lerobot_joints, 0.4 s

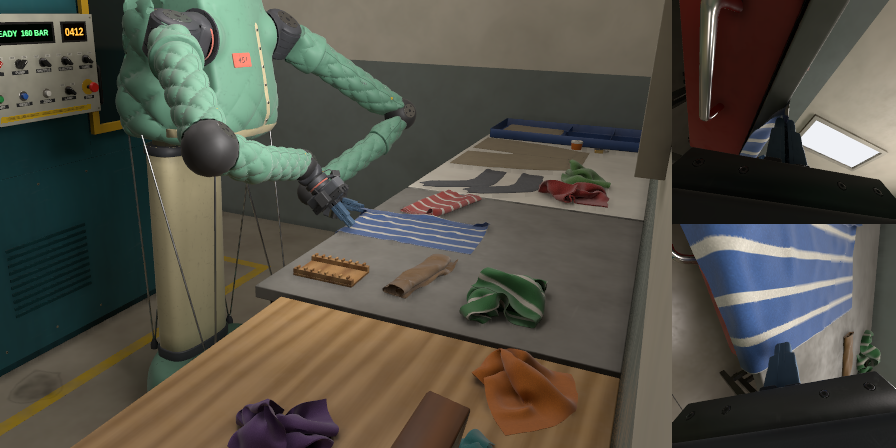R joints 67 39 -114 133 3 -85 13, 538 -65 827, 70 9 -71, 70 10 71, 0. L joints 49 45 -123 127 -63 -94 -145, 466 123 808, 98 -19 -4, 8 23 97, 2. Torso joints 756. Base. Camera 1350 -1549 1393, -47 82 -32, 86 51 2
{"right_j1.pos": 66.5, "right_j2.pos": 39.3, "right_j3.pos": -114.5, "right_j4.pos": 133.3, "right_j5.pos": 3.1, "right_j6.pos": -84.5, "right_j7.pos": 13.3, "right_grip.pos": 0, "left_j1.pos": 49.5, "left_j2.pos": 45.2, "left_j3.pos": -123.2, "left_j4.pos": 127.5, "left_j5.pos": -62.6, "left_j6.pos": -93.6, "left_j7.pos": -144.8, "left_grip.pos": 2, "t1.pos": 755.9, "forward.pos": 0.0, "left.pos": 0.0, "turn_left.pos": 0.0}

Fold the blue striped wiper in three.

{"right_j1.pos": 63.8, "right_j2.pos": 38.8, "right_j3.pos": -117.7, "right_j4.pos": 134.9, "right_j5.pos": -9.4, "right_j6.pos": -89.4, "right_j7.pos": 16.0, "right_grip.pos": 14, "left_j1.pos": 49.4, "left_j2.pos": 45.2, "left_j3.pos": -123.2, "left_j4.pos": 127.4, "left_j5.pos": -62.6, "left_j6.pos": -93.6, "left_j7.pos": -144.7, "left_grip.pos": 1, "t1.pos": 756.2, "forward.pos": 0.0, "left.pos": 0.0, "turn_left.pos": 0.0}
